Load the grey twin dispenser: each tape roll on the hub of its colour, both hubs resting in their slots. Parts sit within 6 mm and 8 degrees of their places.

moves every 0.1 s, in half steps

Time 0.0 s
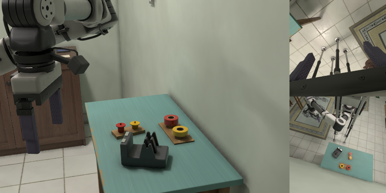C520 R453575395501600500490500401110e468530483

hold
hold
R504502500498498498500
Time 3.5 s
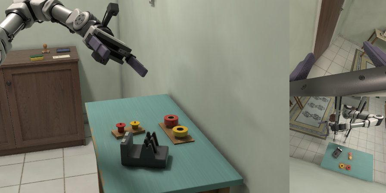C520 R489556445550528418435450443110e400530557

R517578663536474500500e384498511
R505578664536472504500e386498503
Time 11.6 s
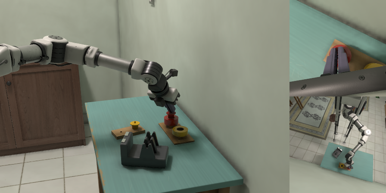C520 R523637571533581549582501443004e417568557

R500526500
R498520500
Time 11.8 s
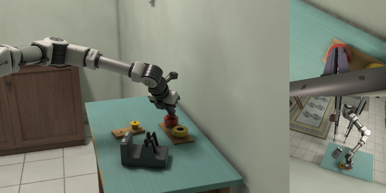C520 R523640571533581549582501443004e417570557

R498512500
hold
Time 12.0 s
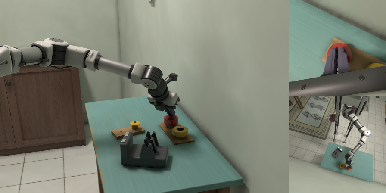C520 R522641571533581549582501443004e417571557

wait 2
R500498500500500500540
R500496500500500500540
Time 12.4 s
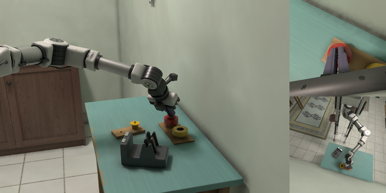C520 R522641571533581549582501443004e417571557

R500496500500500500540
R500498500500500500540
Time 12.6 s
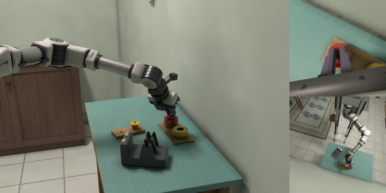C520 R522640571533581549582501443011e417570557

R500500500500500500540
R500500500500500500539
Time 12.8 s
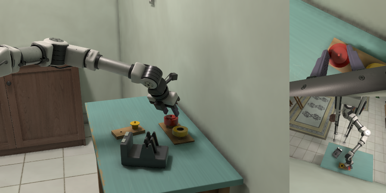C520 R522640571533581549582501443044e417570557

hold
hold
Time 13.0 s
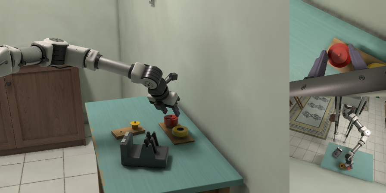C520 R522640571533581549582501443054e417570557

hold
hold
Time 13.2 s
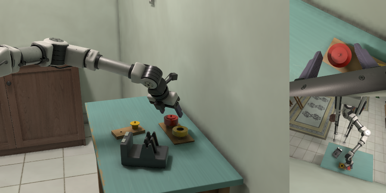C520 R522640571533581549582501443072e417570557

hold
R500520502510500495500
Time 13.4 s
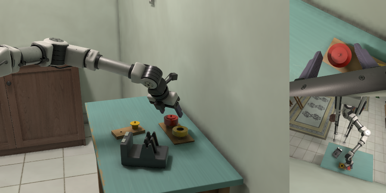C520 R522640571533581549582501443072e417570557

R500538502517500489500
R500546498521500487500
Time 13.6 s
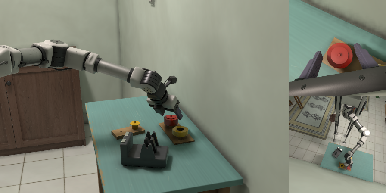C520 R522642572535578552582502443072e417573556

R500534500517500487500
R500520500512500493500e504512498
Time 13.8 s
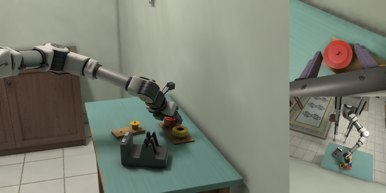C520 R523647571539571558582501443072e416576556

hold
hold
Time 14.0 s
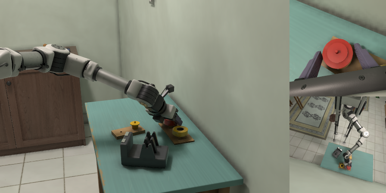C520 R523648571540569560582502443072e417576556

R500498500500500500460
R500500500500500500460
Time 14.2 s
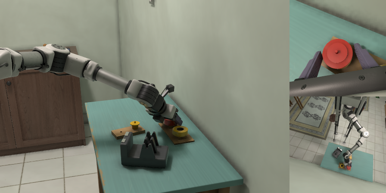C520 R523648571540569560582502443072e417576556

R500502500500500500460
hold
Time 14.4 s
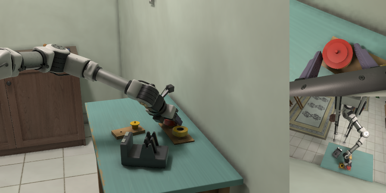C520 R523648571540569560582502443063e417576556

hold
R500498500500500500460
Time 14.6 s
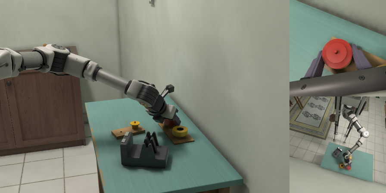C520 R523648571540569560582502443056e417576556

R500494500498500500490
R498476498498500500490
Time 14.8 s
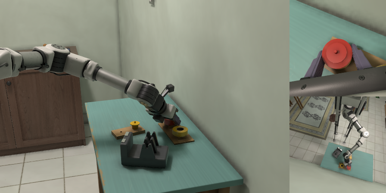C520 R523648571540570560582501443056e417576556

R498456496494500500490
R495446484482500503500
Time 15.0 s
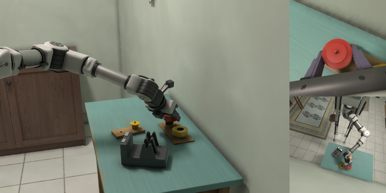C520 R522643571540571558583500444056e416574557

R492448472470498506500
R490456463462498508500
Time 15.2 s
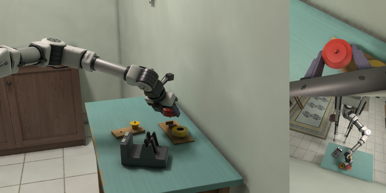C520 R522639568538577552583497444056e414571558

R487464459461498511500
R485466455461498511500
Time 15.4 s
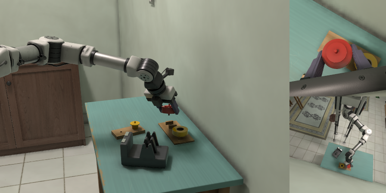C520 R520635564535584541584492446056e413569558

R483468449460496509500
R480470443460496509500
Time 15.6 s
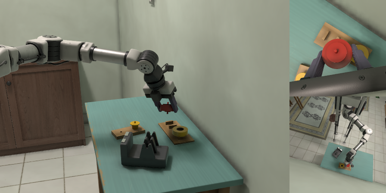C520 R518631558531591527585486449056e412568559

R478472439460498509500
R478474435460498509500
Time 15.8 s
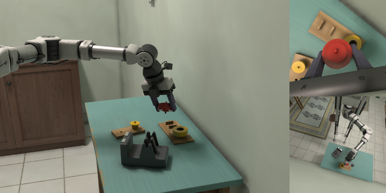C520 R516628552528595514586482452056e411568559

R478476433460498509500
R478478431461498511500
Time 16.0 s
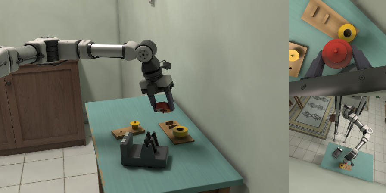C520 R514626547526597504587479455056e410569559

R476478431461498511500
R475480429458498509500
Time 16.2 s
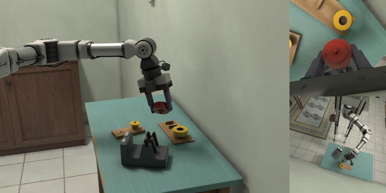C520 R511624538522597488588475459056e410570559

R476482431460496509500
R476486433460496509500
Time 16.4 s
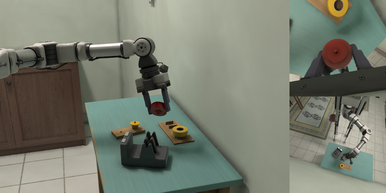C520 R508622531519595475589473464056e408573559

R478488435461498511500
R478492439460498509500
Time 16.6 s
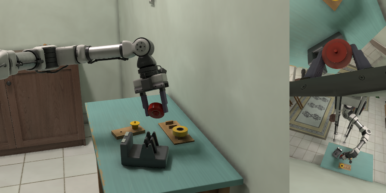C520 R506621524516591462591471469056e408576559

R480494441460498509500
R480498443460496509500
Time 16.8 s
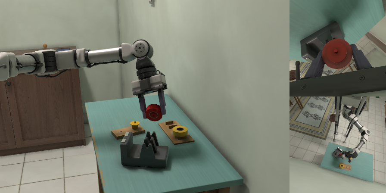C520 R504621518514585450592470474056e407580558

R480500443461496511500
R483508451460498509500
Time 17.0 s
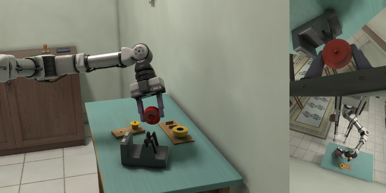C520 R502621512512578439593470480056e406585557

R485516461464498508500
R493520478476498506500
